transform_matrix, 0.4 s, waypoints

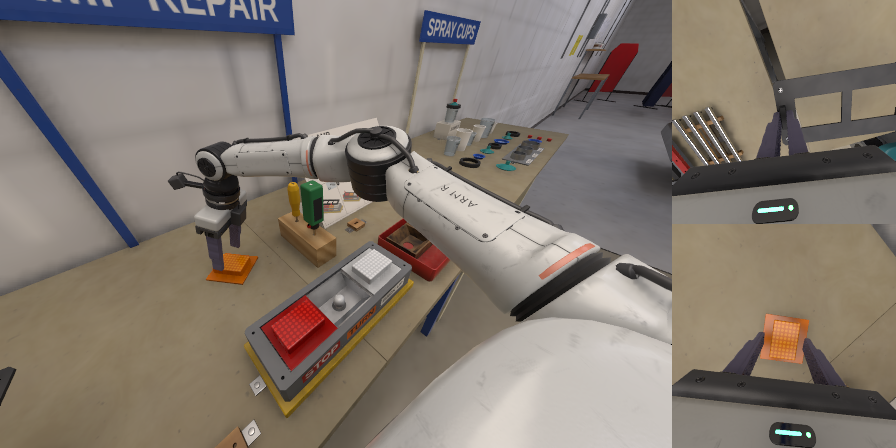R 643 -54 61, 16 18 -97, 73 -68 0, 72. L 396 548 205, 0 0 -100, -5 -100 0, 11. Base. Camera 142 -49 474, 65 -45 -61, -57 -82 0
right matrix: 0.660 0.734 0.162 0.643 0.711 -0.679 0.180 -0.054 0.242 -0.004 -0.970 0.061; gripper: 0.072
left matrix: 0.999 -0.046 -0.003 0.396 -0.046 -0.999 -0.002 0.548 -0.002 0.002 -1.000 0.205; gripper: 0.011
base: 0.000 0.000 0.000

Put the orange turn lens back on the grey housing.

right matrix: 0.657 0.734 0.172 0.644 0.711 -0.679 0.180 -0.055 0.249 0.004 -0.969 0.025
left matrix: 0.999 -0.045 -0.003 0.395 -0.045 -0.999 -0.008 0.547 -0.003 0.008 -1.000 0.205; gripper: 0.000
